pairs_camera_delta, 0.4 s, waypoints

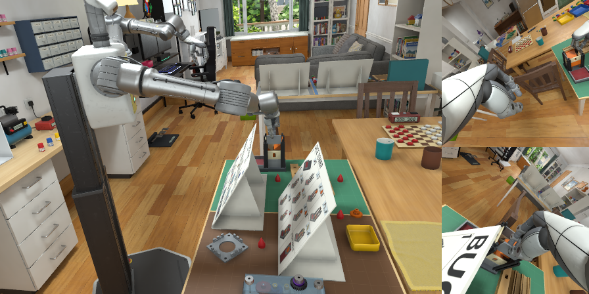R 240 -59 1511, 20 87 44, 18 -48 86, 0, tips 17 43 135, 26 58 135, 7 59 135, -11 46 60. L -111 -450 1729, 9 91 40, -98 15 -13, 12, tips 16 -37 134, 26 -65 136, 7 -65 135, -11 -44 71. Base. Camera 769, -8 -91 -40

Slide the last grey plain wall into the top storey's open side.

R: position x=+3 y=+27 z=+12 thumb thumb_x=-2 thumb_y=+12 thumb_z=-4 index index_x=-2 index_y=-8 index_z=-3 middle middle_x=+0 middle_y=-6 middle_z=-3 ring ring_x=+0 ring_y=-1 ring_z=+1 | L: position x=+0 y=+0 z=+0 rotation rx=+0.0 ry=+0.0 rz=+0.0 grip=+1 thumb thumb_x=+0 thumb_y=+0 thumb_z=+0 middle middle_x=+0 middle_y=+0 middle_z=+0 ring ring_x=+0 ring_y=+0 ring_z=+0 | base forward=+0 left=+0 turn_left=+0.0
